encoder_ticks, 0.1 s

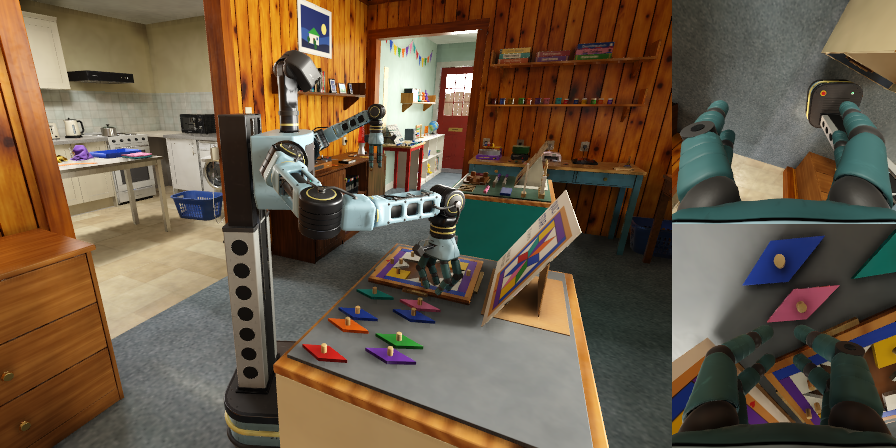R joints 60 65 -62 95 78 -91 -100, 484 -359 73, 1 0 -100, -60 80 -1, 21, tips 19 -19 131, 19 18 131, -19 18 131, -19 -18 131. L joints -37 86 63 110 97 -115 109, 355 450 260, 0 0 -100, 0 -100 0, 112, tips 19 66 131, 19 -66 131, -19 -66 131, -19 66 131. Torso joints 643. Base. Camera 274 -1193 504, -6 95 -31, 100 6 0
2730,2786,1341,3132,2930,1014,912,21,19,-19,131,19,18,131,-19,18,131,-19,-18,131,1629,3029,2761,3303,3146,737,3286,112,19,66,131,19,-66,131,-19,-66,131,-19,66,131,643,0,0,2048

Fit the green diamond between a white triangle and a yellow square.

2686,2906,1359,3162,2976,1051,884,20,19,-18,131,19,18,131,-19,18,131,-19,-18,131,1629,3030,2761,3303,3145,737,3286,112,19,66,131,19,-66,131,-19,-66,131,-19,66,131,643,0,0,2048
